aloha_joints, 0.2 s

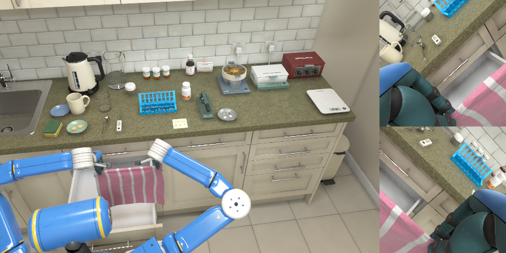R joints 117 95 -80 123 96 -80 55, 476 -235 373, 1 0 -100, 100 1 1, 0, tips 16 39 125, 22 51 126, 4 46 125. L joints 123 55 -77 113 92 -87 86, 474 7 372, 1 -1 -100, -100 -1 -1, 0, tips 13 -38 124, 21 -47 125, 4 -47 124. Torso joints 354. Base. Camera -395 -261 1364, 74 -9 -67, -13 -99 0
[2.139, 0.958, -1.346, 1.966, 1.613, -1.524, 1.497, 0.00, 0.013, -0.038, 0.124, 0.021, -0.047, 0.125, 0.004, -0.047, 0.124, 2.037, 1.654, -1.402, 2.146, 1.684, -1.393, 0.952, 0.00, 0.016, 0.039, 0.125, 0.022, 0.051, 0.126, 0.004, 0.046, 0.125, 0.354, 0.000, 0.000, 0.000]

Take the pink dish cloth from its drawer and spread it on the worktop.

[2.140, 0.952, -1.347, 1.961, 1.613, -1.526, 1.497, 0.00, 0.021, -0.079, 0.101, 0.017, -0.021, 0.109, 0.005, -0.035, 0.117, 2.034, 1.659, -1.403, 2.146, 1.684, -1.390, 0.947, 0.00, 0.021, 0.082, 0.100, 0.018, 0.021, 0.109, 0.005, 0.034, 0.117, 0.354, 0.004, -0.015, 0.000]
